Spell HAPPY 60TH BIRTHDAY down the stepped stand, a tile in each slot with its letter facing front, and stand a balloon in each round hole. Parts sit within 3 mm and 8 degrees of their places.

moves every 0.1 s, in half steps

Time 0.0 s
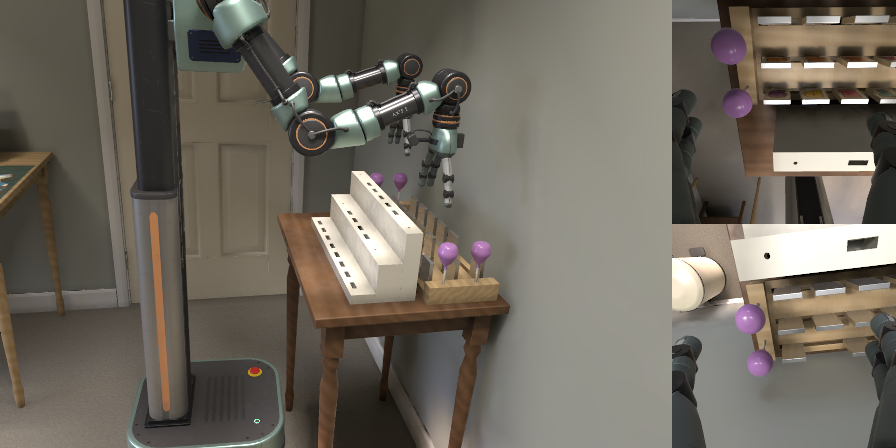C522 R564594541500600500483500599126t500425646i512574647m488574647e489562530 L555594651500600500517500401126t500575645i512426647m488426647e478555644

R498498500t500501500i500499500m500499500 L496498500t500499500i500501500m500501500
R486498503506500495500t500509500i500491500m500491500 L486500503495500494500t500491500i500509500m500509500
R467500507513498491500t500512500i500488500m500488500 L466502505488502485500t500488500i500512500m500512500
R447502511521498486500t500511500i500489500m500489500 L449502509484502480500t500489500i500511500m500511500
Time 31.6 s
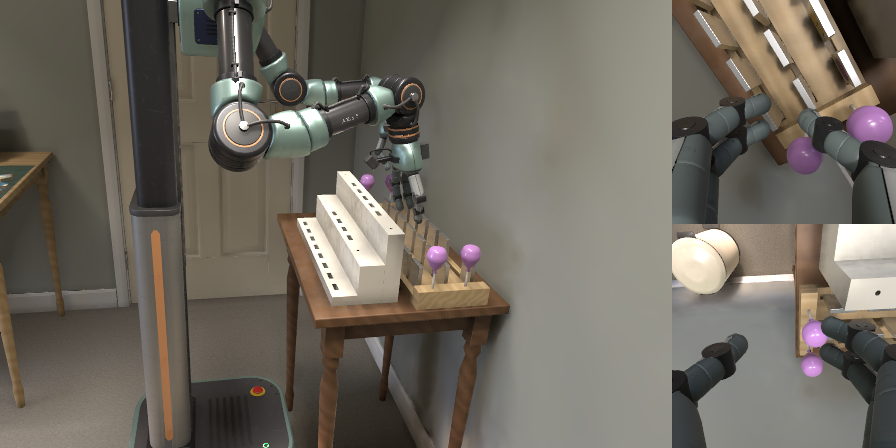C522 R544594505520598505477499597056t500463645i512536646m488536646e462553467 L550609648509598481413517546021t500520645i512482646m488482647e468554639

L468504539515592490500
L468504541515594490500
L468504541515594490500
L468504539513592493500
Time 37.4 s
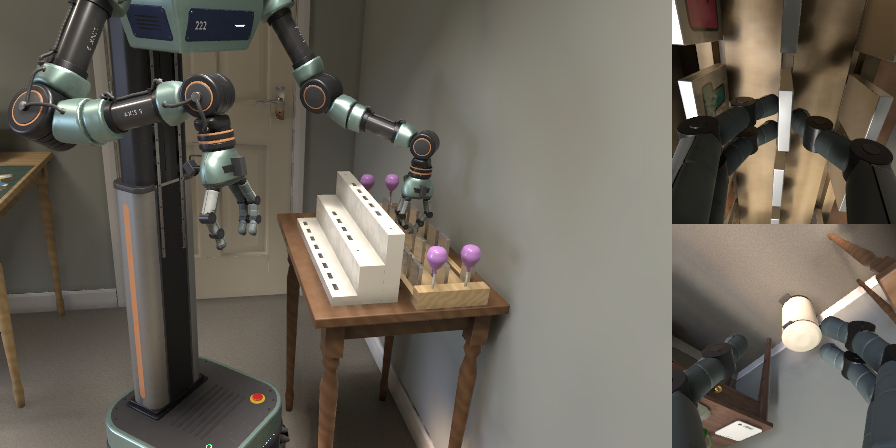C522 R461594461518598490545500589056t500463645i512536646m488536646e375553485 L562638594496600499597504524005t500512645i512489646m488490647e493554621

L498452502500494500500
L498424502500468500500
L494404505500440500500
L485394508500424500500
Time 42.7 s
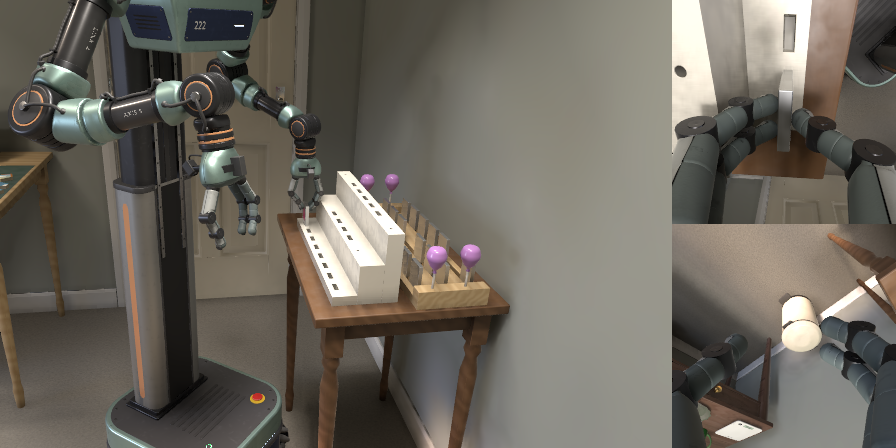C522 R461593461518598490545500589056t500463645i512536646m488536646e375554485 L486638627505600501402505480009t500514645i512488646m488488647e421549666

L496496500m500497500
L496482500t500501500m500496500
L500462502500504500500t500502500i500497500m500496500
L506436503502526502500t500502500i500497500
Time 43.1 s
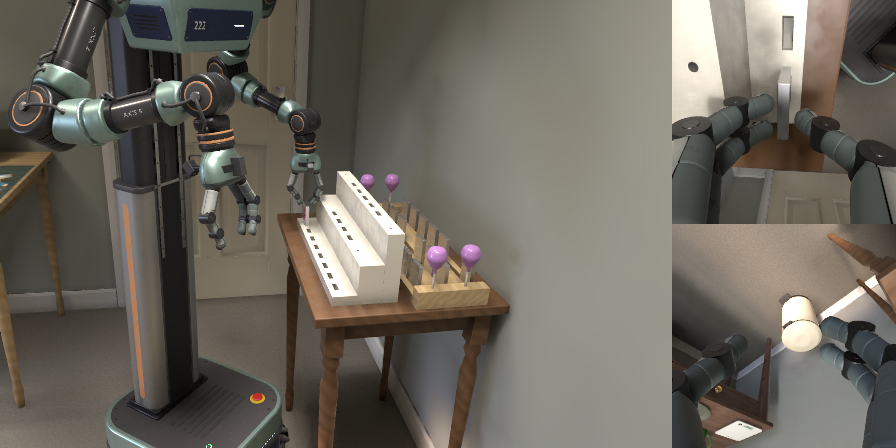C522 R461593461518598490545500589056t500463645i512536646m488536646e375554485 L486634627505600501402505481016t500517645i512484647m488484647e420548668

L515418507502552502500t500502500
L535418512502574502500
L556426518502586504500t500501500
L573438523502590504500
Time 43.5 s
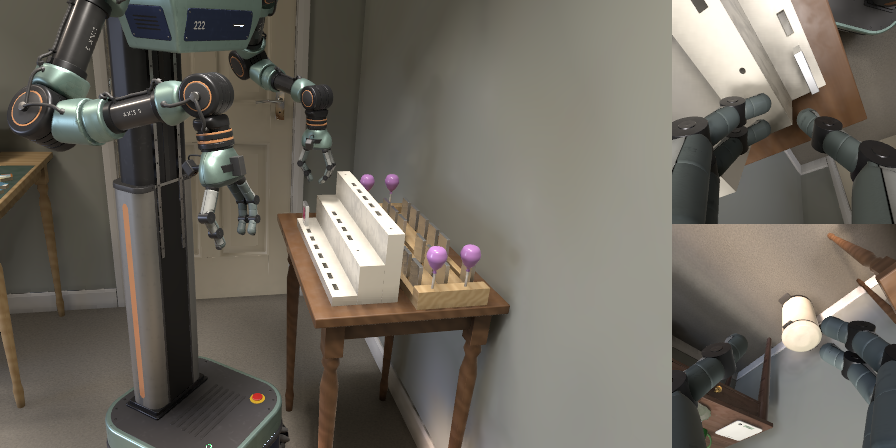C522 R461593461518598490545500589056t500463645i512536646m488536646e375554485 L495615630504600500408503539020t500519645i512482647m488482647e434542683

L583446526502594504500
L587460527502590504500
L589470527502590504500
L587484527502588502500
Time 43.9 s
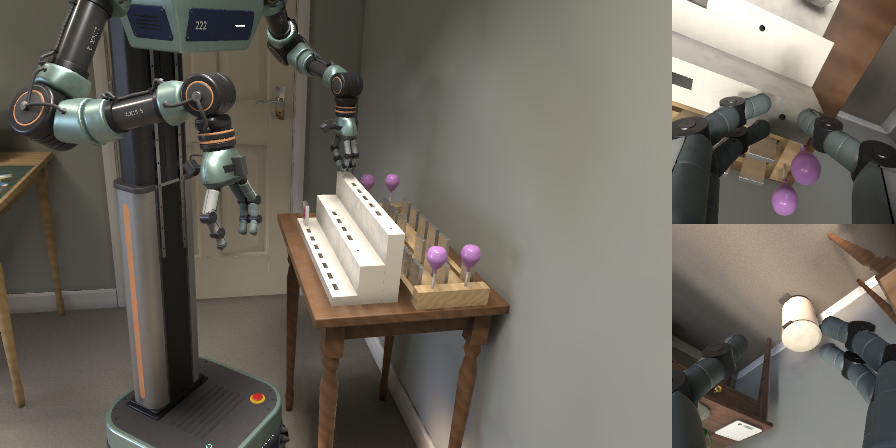C522 R461593461518598490545500589056t500463645i512536646m488536646e375554485 L514608636501600501454500589020t500519645i512482647m488482647e462529694

L585500528500586502500
L579516526500584502500
L571528525500580502500
L571534523500578500500
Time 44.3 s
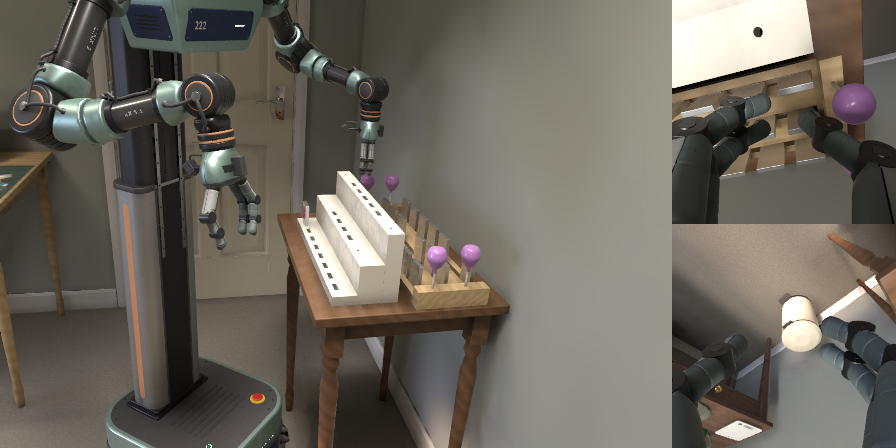C522 R461593461518598490545500589056t500463645i512536646m488536646e375554485 L531612641499600500513500599020t500519645i512482647m488482647e469534689

L569536523498578500500
L569536523498580500500
L569536523500578500500
L569536523500578500500
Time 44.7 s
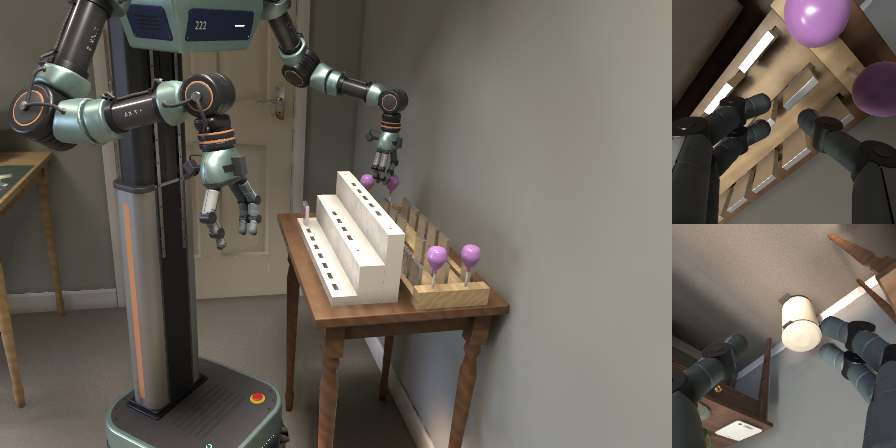C522 R461593461518598490545500589056t500463645i512536646m488536646e375554485 L547620646498600499566502575020t500519645i512482647m488482647e475544678

L571536523500580500500
L571536523500578500500
L567534521498572500500
L554528519500552498500
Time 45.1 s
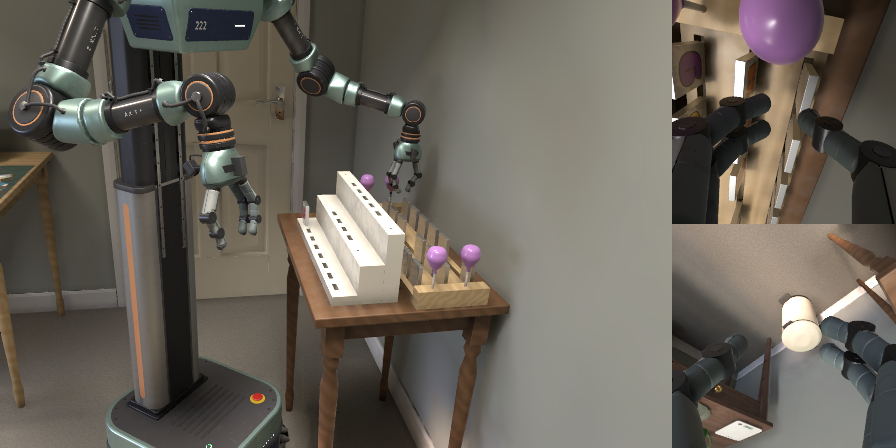C522 R461593461518598490545500589056t500463645i512536646m488536646e375553485 L562628651496600499595504531020t500519645i512482647m488482647e487548664

L538520514500530498500
L517508506
L502500502502504498500
hold
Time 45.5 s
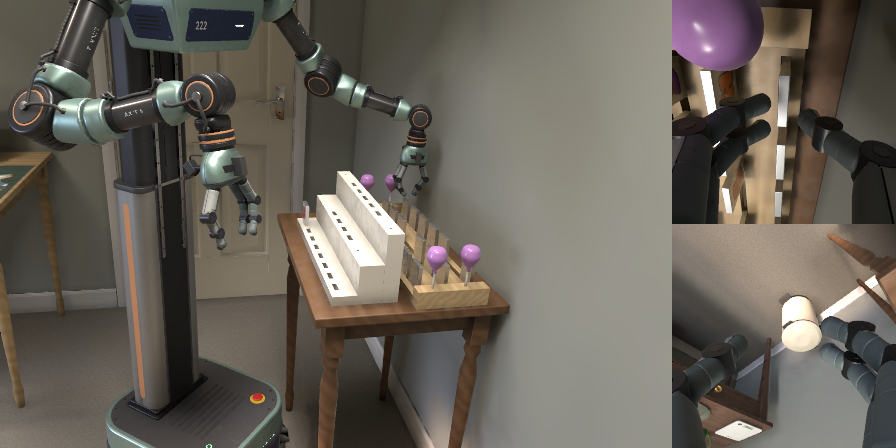C522 R461593461518598490545500589056t500463645i512536646m488536646e375553485 L566631652496600499597504522020t500519645i512482647m488482647e493547659

hold
hold
L498516500500498500500
L496534502498496500500t500496500i500504500m500505500
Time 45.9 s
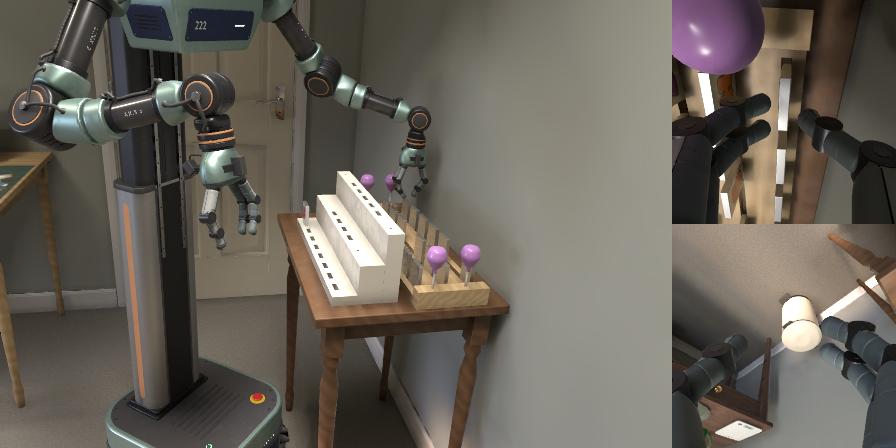C522 R461593461518598490545500589056t500463645i512536646m488536646e375553485 L566633652496600499597504523020t500519645i512482647m488482647e493547658

L496538502t500495500i500505500m500506500
L498530500t500495500i500505500m500506499
L498516500t500495500i500505500m500506499
L498504500t500495500i500505500m500506500
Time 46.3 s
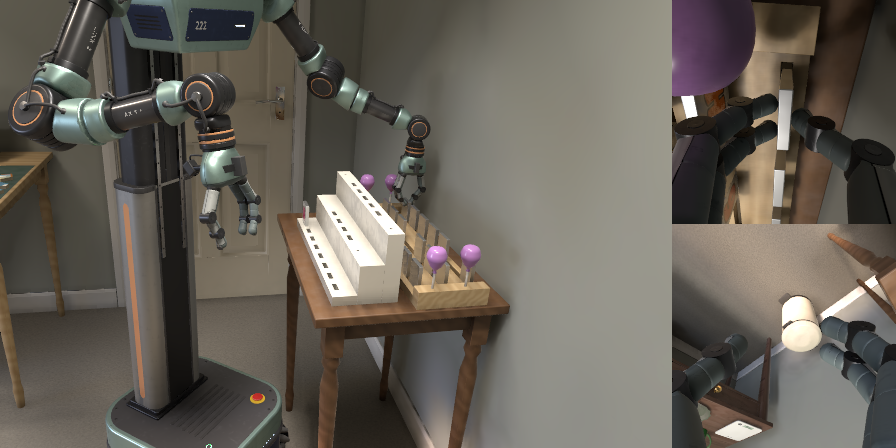C522 R461593461518598490545500589056t500463645i512536646m488536646e375553485 L566639652496600499597504523008t500513646i512488647m488489647e495548654

Lt500497500i500505500m500502500
Lt500499499i500501499
Lt500495498i500503498m500504498
L498496500t500490496i500506497m500507497
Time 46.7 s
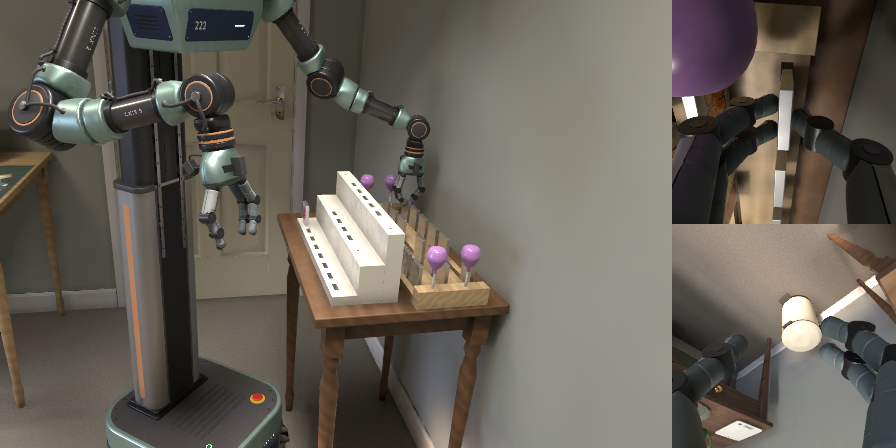C522 R461593461518598490545500589056t500463645i512536646m488536646e375553485 L566639652497600499597504523006t500513646i512489646m488489647e495548654

L500478500t500488495i500508497m500509496
L500454502500494500500
L498426502500470500500i500509497m500509496
L494408501500446500500
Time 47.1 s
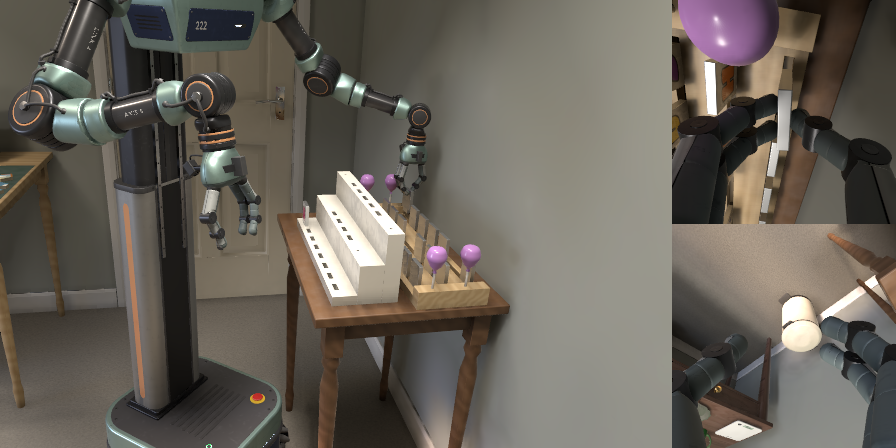C522 R461593461518598490545500589056t500463645i512536646m488536646e375553485 L566627652497600499593503538005t500512645i512489647m488490647e492547660

L485400495500432500500
L473398487500426500500
L453416475498426500500
L436428466498424502500
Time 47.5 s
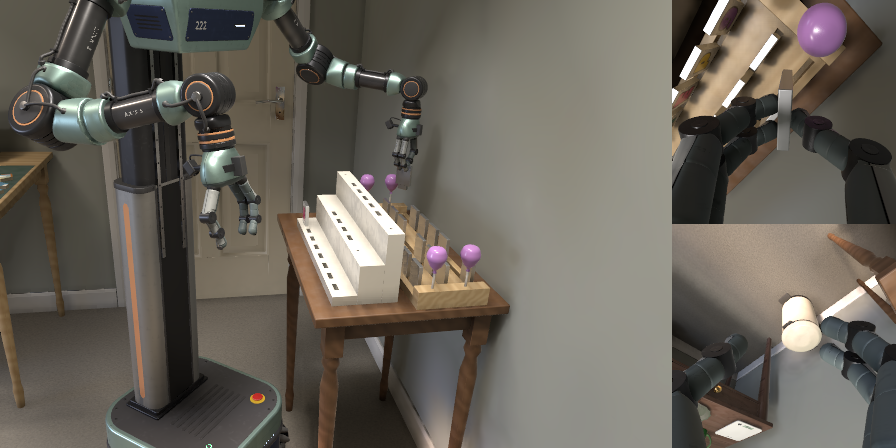C522 R461593461518598490545500589056t500463645i512536646m488536646e375553485 L559608649499600498560503580005t500512645i512489647m488490647e486540675

L426446461498428502500
L421454458498428502500
L419458456498428500500
L421458458498430500500
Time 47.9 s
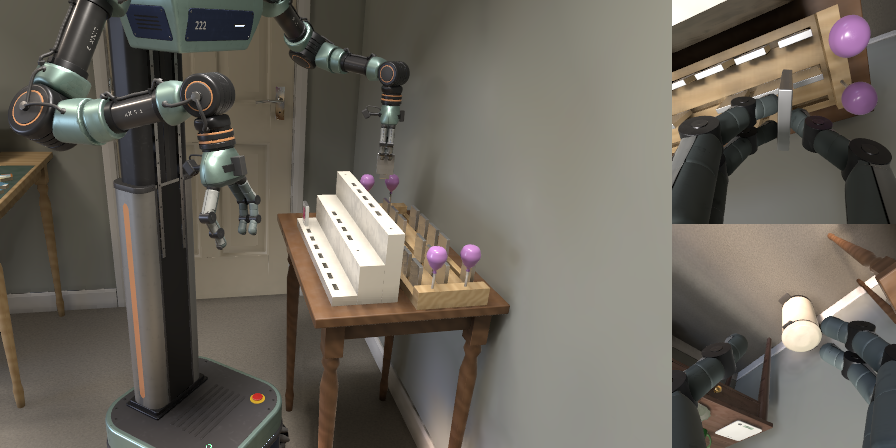C522 R461593461518598490545500589056t500463645i512536646m488536646e375553485 L542598639501600497511503599005t500512645i512489647m488490647e480531688

L421462458498430502500
L419468456498428502500
L417474456498428500500
L409484453498426500500
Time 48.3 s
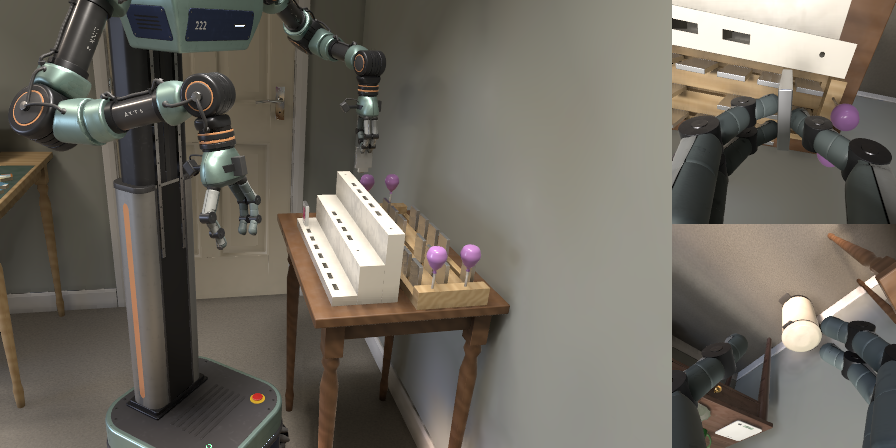C522 R461593461518598490545500589056t500463645i512536646m488536646e375554485 L525592630502600497459504591005t500512645i512489647m488490647e478520695

L409496455498428502500
L413506457498430502500
L426516461500436500500
L434526462500440500500
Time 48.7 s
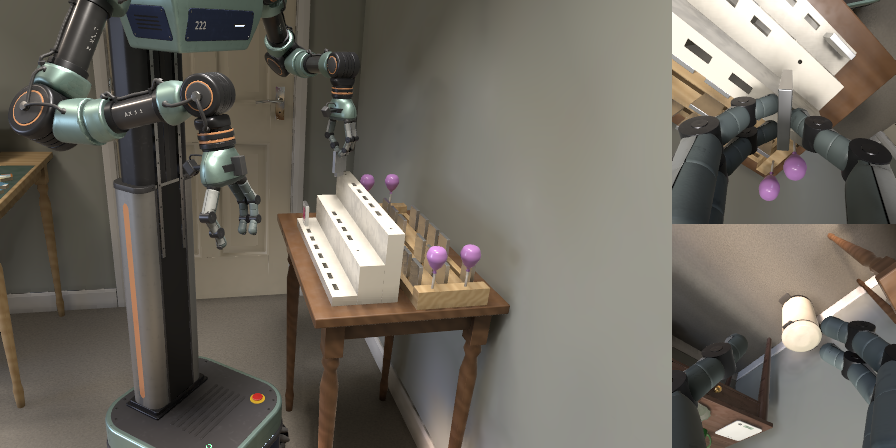C522 R461593461518598490545500589056t500463645i512536646m488536646e375554485 L507595621503600497420504559005t500512645i512489647m488490647e461537688

L440532466500446500500
L447534469500450500500
L447546469500444502500
L447556471502440502500
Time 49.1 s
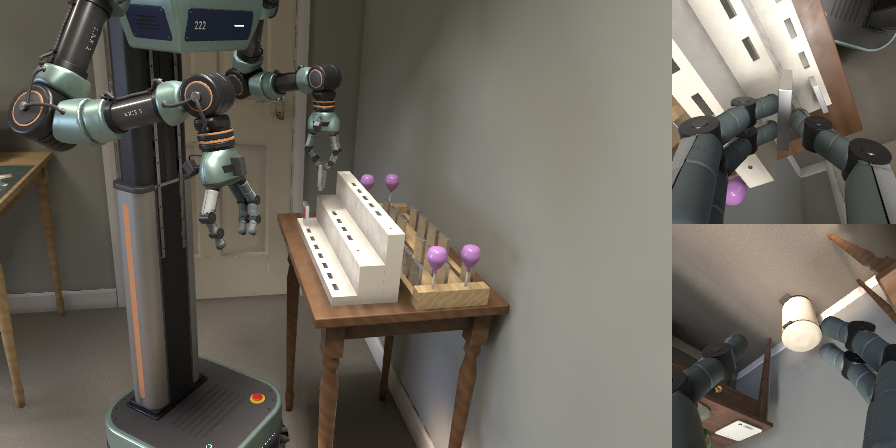C522 R461593461518598490545500589056t500463645i512536646m488536646e375554485 L497602614503600498404504528005t500512645i512489647m488490647e434554666

L451568477502436500500
L463584488500432498500
L480588498500442498500
L493580509500470500500
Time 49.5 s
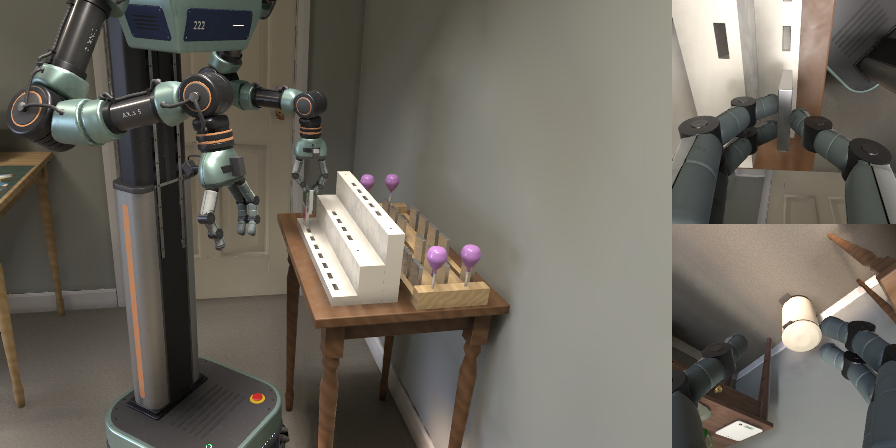C522 R461594460518598490545500589056t500463645i512536646m488536646e375554485 L489622611504600501403504478005t500512645i512489647m488490647e417555648

L501566512
L501544510
L500524504
L498510502
